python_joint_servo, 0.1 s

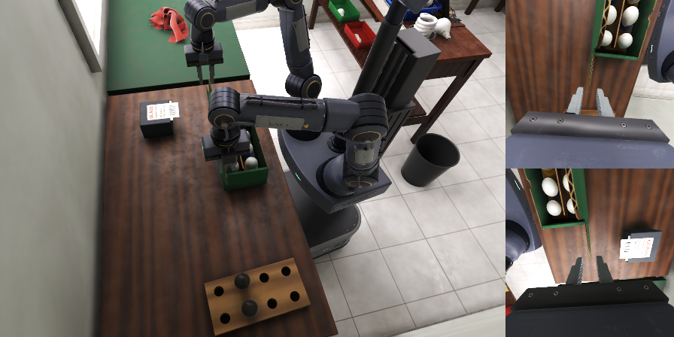R joints -11 12 4 78 -20 95 -66, 434 -225 239, -1 0 -100, 99 -17 -1, 25. L joints -29 27 -8 65 -14 95 -78, 489 125 238, 0 -1 -100, -99 14 0, 25. Torso joints 354. Camera 636 579 944, -25 -50 -83, -92 38 5
right.servo_j([-0.189, 0.217, 0.073, 1.367, -0.352, 1.651, -1.149])
right.gripper.move(0.025)
left.servo_j([-0.500, 0.474, -0.148, 1.130, -0.253, 1.661, -1.358])
left.gripper.move(0.025)
torso.move(0.354)

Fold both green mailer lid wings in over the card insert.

right.servo_j([-0.175, 0.209, 0.068, 1.431, -0.353, 1.585, -1.155])
right.gripper.move(0.020)
left.servo_j([-0.496, 0.472, -0.147, 1.188, -0.262, 1.603, -1.356])
left.gripper.move(0.020)
